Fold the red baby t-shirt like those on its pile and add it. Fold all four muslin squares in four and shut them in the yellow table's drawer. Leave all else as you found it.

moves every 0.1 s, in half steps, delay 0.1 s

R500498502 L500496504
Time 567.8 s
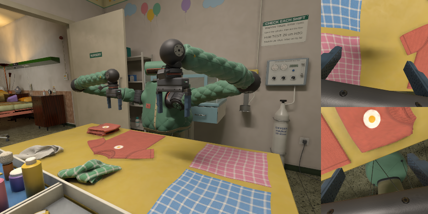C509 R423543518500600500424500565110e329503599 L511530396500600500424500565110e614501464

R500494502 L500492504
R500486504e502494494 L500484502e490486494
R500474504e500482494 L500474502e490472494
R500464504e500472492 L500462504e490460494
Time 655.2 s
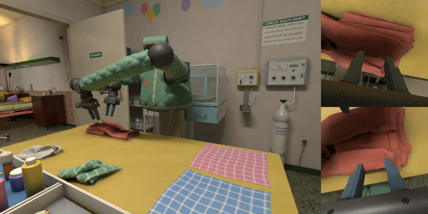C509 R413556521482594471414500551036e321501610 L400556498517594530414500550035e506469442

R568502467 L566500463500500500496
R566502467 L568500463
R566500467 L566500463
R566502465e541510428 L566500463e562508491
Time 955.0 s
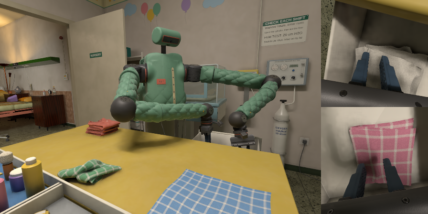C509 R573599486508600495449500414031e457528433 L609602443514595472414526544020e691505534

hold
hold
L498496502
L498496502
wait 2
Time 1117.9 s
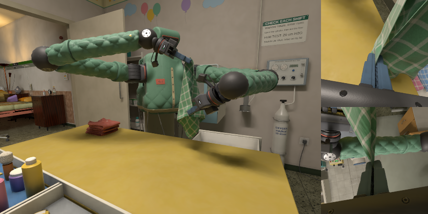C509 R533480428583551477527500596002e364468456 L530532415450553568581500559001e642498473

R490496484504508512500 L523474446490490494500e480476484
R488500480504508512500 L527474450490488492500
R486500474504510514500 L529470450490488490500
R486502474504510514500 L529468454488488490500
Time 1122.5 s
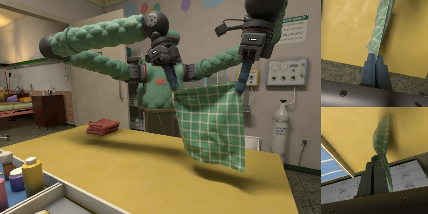C509 R512507382526595480561500580002e382458445 L553507358483598510551500586001e624457465

R508546506500498506500 L508540506498498502500
R520538516496502506500 L520534514496498504500
R528530524494504506500e532506482 L532530522494498506500
R534522526492502506500e536498482 L538524526492498506500
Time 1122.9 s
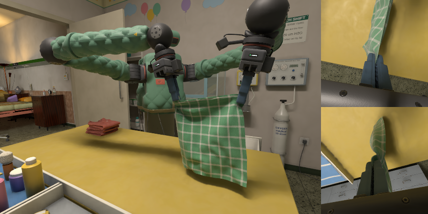C509 R514516383523595480560503580002e384461443 L555516359481598508550502587001e627461466

R536522528492502506500 L540522526490498506500
R536522528492502506500 L538522526492498504500
R534522524494504506500 L538522524492498504500
R536522522494504506500 L538522522492498506500e536524520
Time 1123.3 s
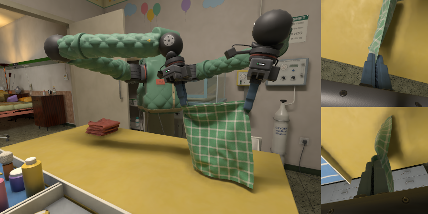C509 R521521388519595474561509578002e390460441 L562521364478597502548509587001e639464472

R538522524494502506500 L542522522494498506500e534524520
R538520526494502506500 L542520524494498504500e532524520
R538520528492502506500 L540520526492498504500e534526522
R536520528492502506500 L538518528492498504500
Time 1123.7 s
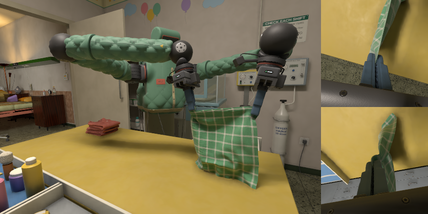C509 R529526391514594470563515577002e397460437 L570526368475597497547515587001e649466478

R532524530494504506500 L536522528492498506500
R528526532494504504500 L530524528494498506500
R526528532494502504500 L528528530494498504500
R522530532494502506500 L524530530494498504500
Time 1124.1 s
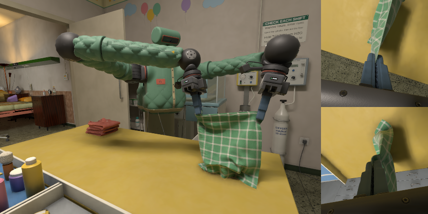C509 R536531397511593465564521574002e405460434 L577531373471595491545522587001e658470486

R520534532494502506500 L524532530492498504500e528526526
R520534532494502504500 L522532530494498504500
R518532532494502504500e538512488 L520532530494500504500
R516532532496502504500 L520532530494500504500
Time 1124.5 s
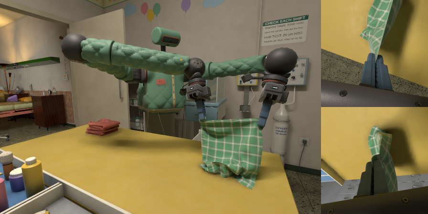C509 R541538402507592460564526572002e412462432 L582538379469594486543527586001e666474493

R516534532496502504500 L520534530494498504500
R516534532496502504500 L518532530494498504500
R516534534494502504500 L516532530494498504500
R514534534494502506500 L518532532494498502500e518522522
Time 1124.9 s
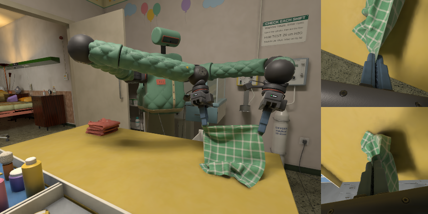C509 R545545408504590457564531570002e419463430 L586545384467592482542532585001e672478499

R514534536496502506500 L516532534494498502500
R514532534498502504500 L516530532496500502500
R514534536498502506500 L516532534496500504500
R514534536498502506500 L516532534496498504500
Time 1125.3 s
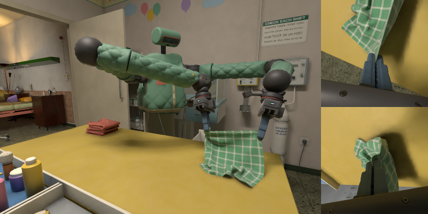C509 R549552414501589454564535569002e427466428 L590552390465591478541536584001e677482506

R514534536498502508500 L518534536494498504500
R514534536498502508500 L518532534
R514532538498502508500 L516530534496498502500e514522524
R514532538500502506500 L516530534496498502500e512518522
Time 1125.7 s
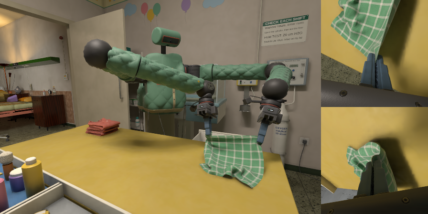C509 R552560421495588453563539567002e436469426 L593560397463590475539539583001e682486514

R514530536500502506500 L516528534494500504500e514518526
R514532536498502508500 L518530536494500504500
R516530538498502508500 L518530536496498502500
R516528538498502506500 L520528536496498502500
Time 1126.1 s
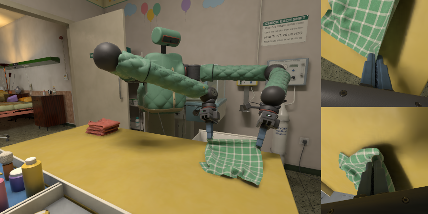C509 R556566427490587452562543566002e446472426 L597566404462588471537543582001e686488521

R516528538498500506500 L518526536496498502500
R512526536500500506500 L516522532496498502500
R510520530500502506500 L512518528496500502500
R506514522 L510512522
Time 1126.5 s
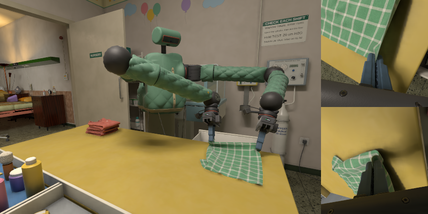C509 R560572434487586451560546565002e455476425 L601572410461586468536546581001e690491528

R504508518500500502500 L508508516498500502500
R500504512
hold
hold
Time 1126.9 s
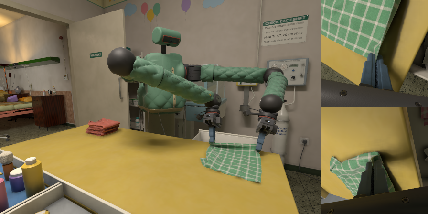C509 R561574436486586451560547565002e459477426 L602574412460585467535547581001e692493532

hold
R502502508 L498498508
R506504510500500500512 L496500512500498500512
L496500512
R500500506500500500526 L496500508500500500526
